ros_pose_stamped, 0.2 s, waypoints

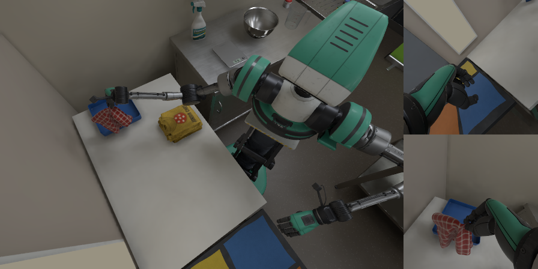R 405 -738 1066, 25 -20 -95, -49 -87 5, 0, tips 15 39 125, 26 49 125, 4 50 126, -13 47 121, -27 49 109. L 391 236 1009, 20 -15 -97, -76 60 -25, 29, tips 15 -25 124, 21 -68 126, 4 -69 125, -13 -69 122, -27 -70 109. Base. Camera 639 -79 1916, -38 -21 -90, -56 83 5
right_pose: {position: {x: 0.4054, y: -0.7379, z: 1.0663}, orientation: {x: 0.955, y: -0.246, z: 0.149, w: 0.066}}
right_gripper: {position: 0.0000}
right_thumb: {thumb_x: 0.0150, thumb_y: 0.0395, thumb_z: 0.1250}
right_index: {index_x: 0.0256, index_y: 0.0494, index_z: 0.1255}
right_middle: {middle_x: 0.0037, middle_y: 0.0499, middle_z: 0.1257}
right_ring: {ring_x: -0.0126, ring_y: 0.0467, ring_z: 0.1212}
right_little: {little_x: -0.0272, little_y: 0.0492, little_z: 0.1092}
left_pose: {position: {x: 0.3906, y: 0.2359, z: 1.0087}, orientation: {x: -0.431, y: 0.893, z: -0.114, w: 0.056}}
left_gripper: {position: 0.0288}
left_thumb: {thumb_x: 0.0147, thumb_y: -0.0247, thumb_z: 0.1240}
left_index: {index_x: 0.0211, index_y: -0.0684, index_z: 0.1256}
left_middle: {middle_x: 0.0037, middle_y: -0.0687, middle_z: 0.1254}
left_ring: {ring_x: -0.0129, ring_y: -0.0689, ring_z: 0.1219}
left_little: {little_x: -0.0271, little_y: -0.0704, little_z: 0.1094}
base: {forward: 0.0000, left: 0.0000, turn_left: 0.000}

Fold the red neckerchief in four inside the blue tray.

right_pose: {position: {x: 0.4109, y: -0.7372, z: 1.0890}, orientation: {x: 0.953, y: -0.249, z: 0.155, w: 0.073}}
right_thumb: {thumb_x: 0.0175, thumb_y: 0.0653, thumb_z: 0.1138}
right_index: {index_x: 0.0198, index_y: 0.0361, index_z: 0.1199}
right_middle: {middle_x: 0.0049, middle_y: 0.0424, middle_z: 0.1214}
right_ring: {ring_x: -0.0125, ring_y: 0.0465, ring_z: 0.1211}
right_little: {little_x: -0.0271, little_y: 0.0492, little_z: 0.1092}
left_pose: {position: {x: 0.3905, y: 0.2361, z: 1.0089}, orientation: {x: -0.431, y: 0.893, z: -0.114, w: 0.057}}
left_gripper: {position: 0.0291}
left_thumb: {thumb_x: 0.0150, thumb_y: -0.0239, thumb_z: 0.1242}
left_index: {index_x: 0.0211, index_y: -0.0683, index_z: 0.1257}
left_middle: {middle_x: 0.0039, middle_y: -0.0690, middle_z: 0.1256}
left_ring: {ring_x: -0.0128, ring_y: -0.0683, ring_z: 0.1218}
left_little: {little_x: -0.0271, little_y: -0.0705, little_z: 0.1094}
